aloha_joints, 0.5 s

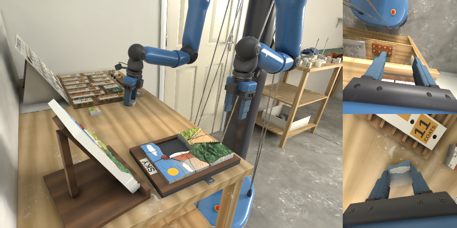R joints -12 2 101 -10 -97 -121, 468 -173 26, 13 -15 -98, -75 -66 0, 47. L joints 8 -34 143 0 -109 -9, 219 236 91, 0 0 -100, 0 100 0, 60. Torso joints 766. Base. Camera 793 708 416, -48 -76 -44, -86 51 5
[0.147, -0.595, 2.488, 0.002, -1.894, -0.151, 0.64, -0.208, 0.035, 1.764, -0.172, -1.701, -2.117, 0.50, 0.766, 0.000, 0.000, 0.000]

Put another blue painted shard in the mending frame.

[0.149, -0.594, 2.487, 0.002, -1.895, -0.153, 0.64, -0.364, 0.114, 1.823, -0.174, -1.846, -2.137, 0.39, 0.766, 0.000, 0.000, 0.000]
